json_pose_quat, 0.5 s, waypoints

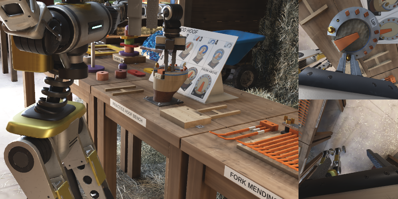R 352 -381 383, 0 0 -100, 0 -100 0, 110. L 269 362 148, 0 0 -100, 100 8 0, 14. Base. Camera 519 -1034 452, -22 93 -29, 97 24 4
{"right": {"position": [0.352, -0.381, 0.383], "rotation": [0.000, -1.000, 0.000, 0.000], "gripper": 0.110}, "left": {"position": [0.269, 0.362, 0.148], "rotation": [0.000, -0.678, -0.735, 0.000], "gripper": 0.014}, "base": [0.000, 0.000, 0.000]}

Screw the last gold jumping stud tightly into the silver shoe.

{"right": {"position": [0.351, -0.381, 0.383]}, "left": {"position": [0.269, 0.361, 0.148], "rotation": [0.000, -0.972, -0.235, 0.000], "gripper": 0.000}, "base": [0.000, 0.000, -0.001]}
